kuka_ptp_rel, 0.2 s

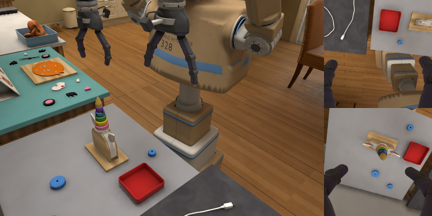R joints 144 -5 -129 72 -69 63 62, 413 -113 396, -1 -1 -100, -12 99 0, 92, tips 0 -57 146, 0 52 147. L joints 155 1 -146 76 -61 73 -119, 413 198 447, 0 0 -100, 0 -100 0, 126, tips 0 75 146, 0 -74 147. Torso joints 483. Base. Camera 858 548 704, -64 -54 -55, -65 76 1

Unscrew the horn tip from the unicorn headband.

R: PTP_REL {A1 -6.09, A2 -0.19, A3 1.40, A4 0.36, A5 2.79, A6 -6.32, A7 0.83}
R: GRIP(75.5)
R: SET_thumb({thumb_x 0.0, thumb_y 4.9, thumb_z 0.2})
R: SET_index({index_x 0.0, index_y -7.2, index_z 0.1})
